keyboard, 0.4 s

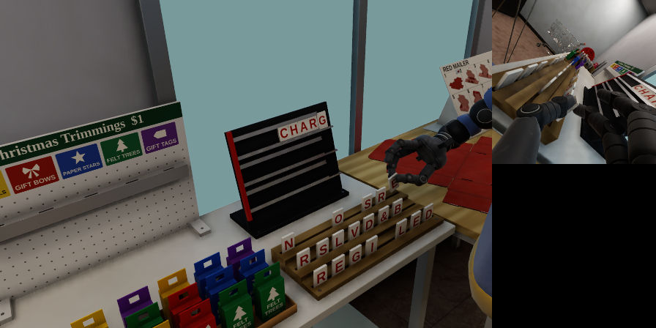R 386 538 970, -83 21 -52, -50 -69 52, 16, tips 0 -9 176, 15 50 178, -15 8 177. Camera 627, -4 43 90, 100 9 0

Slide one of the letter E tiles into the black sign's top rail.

> a1 f2 s2 x15
